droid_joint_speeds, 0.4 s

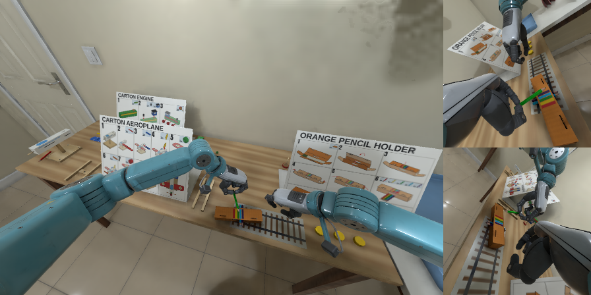R joints 39 63 -55 134 44 -51 11, 404 -172 90, 18 -1 -98, 59 80 10, 5, tips 17 33 106, 18 62 108, 6 43 74. L joints 66 21 -70 95 69 -63 -10, 458 -27 88, -5 1 -100, -25 97 2, 0, tips 18 -36 106, 19 -53 108, 6 -45 64. Torso joints 287. Base. Head 3 41. Camera 160 4 570, 75 4 -66, 5 -100 0

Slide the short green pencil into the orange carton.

[0.00, 0.00, 0.00, 0.00, 0.00, 0.00, 0.00, 0.95, 0.000, 0.000, 0.000, 0.000, 0.000, 0.000, 0.000, 0.000, 0.000, 0.09, -0.61, 0.10, -1.54, 0.76, -0.19, -1.46, 1.00, 0.000, 0.000, 0.000, 0.000, 0.000, 0.000, 0.000, 0.000, 0.000, 0.000, 0.000, 0.000, 0.000, 0.00, 0.00]
